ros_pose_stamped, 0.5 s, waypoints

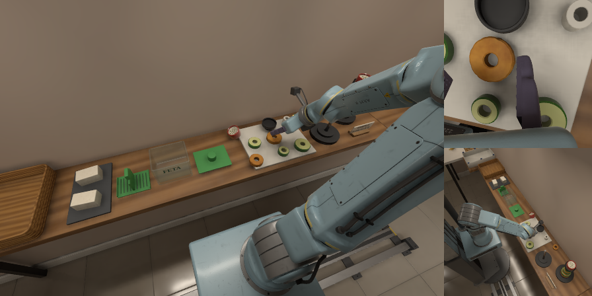R 423 -232 81, 55 20 -81, 34 -94 0, 69. Base. Camera 13 161 573, 60 -20 -78, -32 -95 0
pose: {position: {x: 0.4228, y: -0.2316, z: 0.0814}, orientation: {x: -0.937, y: -0.165, z: -0.302, w: 0.052}}
gripper: {position: 0.0689}
base: {forward: 0.0000, left: 0.0000, turn_left: 0.000}

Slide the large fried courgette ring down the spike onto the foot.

pose: {position: {x: 0.4290, y: -0.2230, z: 0.0775}, orientation: {x: -0.938, y: -0.165, z: -0.302, w: 0.052}}
base: {forward: 0.0001, left: 0.0000, turn_left: 0.000}
